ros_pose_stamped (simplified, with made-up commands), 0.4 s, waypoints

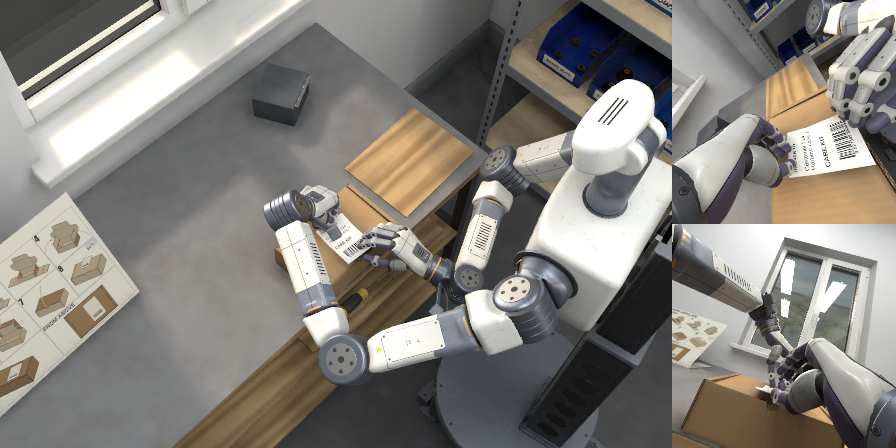R 423 174 911, 86 28 -44, 48 -13 87, 21, tips 16 28 125, 21 65 125, 4 65 125, -12 66 122, -27 67 109. L 544 158 889, -4 -4 -100, -5 100 -3, 11, tips 17 -36 123, 21 -62 125, 4 -61 125, -13 -63 122, -28 -64 109. Base. Camera 8 929 2538, 27 -41 -87, -82 -57 1
right_pose: {position: {x: 0.4235, y: 0.1739, z: 0.9114}, orientation: {x: 0.587, y: 0.611, z: 0.469, w: 0.249}}
right_gripper: {position: 0.0214}
right_thumb: {thumb_x: 0.0158, thumb_y: 0.0283, thumb_z: 0.1246}
right_index: {index_x: 0.0209, index_y: 0.0648, index_z: 0.1255}
right_middle: {middle_x: 0.0043, middle_y: 0.0648, middle_z: 0.1255}
right_ring: {ring_x: -0.0123, ring_y: 0.0657, ring_z: 0.1216}
right_little: {little_x: -0.0270, little_y: 0.0671, little_z: 0.1090}
left_pose: {position: {x: 0.5440, y: 0.1581, z: 0.8890}, orientation: {x: 0.023, y: -0.999, z: 0.017, w: 0.019}}
left_gripper: {position: 0.0106}
left_thumb: {thumb_x: 0.0168, thumb_y: -0.0359, thumb_z: 0.1234}
left_index: {index_x: 0.0207, index_y: -0.0619, index_z: 0.1254}
left_middle: {middle_x: 0.0038, middle_y: -0.0610, middle_z: 0.1247}
left_ring: {ring_x: -0.0126, ring_y: -0.0627, ring_z: 0.1218}
left_little: {little_x: -0.0276, little_y: -0.0643, little_z: 0.1094}
base: {forward: 0.0000, left: 0.0000, turn_left: 0.000}

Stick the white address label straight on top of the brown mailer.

right_pose: {position: {x: 0.4271, y: 0.1740, z: 0.9093}, orientation: {x: 0.588, y: 0.611, z: 0.468, w: 0.249}}
right_gripper: {position: 0.0212}
right_thumb: {thumb_x: 0.0153, thumb_y: 0.0285, thumb_z: 0.1244}
right_index: {index_x: 0.0208, index_y: 0.0644, index_z: 0.1255}
right_middle: {middle_x: 0.0044, middle_y: 0.0647, middle_z: 0.1254}
right_ring: {ring_x: -0.0122, ring_y: 0.0650, ring_z: 0.1215}
left_pose: {position: {x: 0.5450, y: 0.1602, z: 0.8776}, orientation: {x: 0.023, y: -0.999, z: 0.015, w: 0.024}}
left_gripper: {position: 0.0254}
left_thumb: {thumb_x: 0.0097, thumb_y: -0.0238, thumb_z: 0.1254}
left_index: {index_x: 0.0208, index_y: -0.0623, index_z: 0.1255}
left_middle: {middle_x: 0.0038, middle_y: -0.0672, middle_z: 0.1276}
left_ring: {ring_x: -0.0126, ring_y: -0.0629, ring_z: 0.1218}
left_little: {little_x: -0.0275, little_y: -0.0649, little_z: 0.1094}
base: {forward: 0.0001, left: 0.0000, turn_left: 0.000}
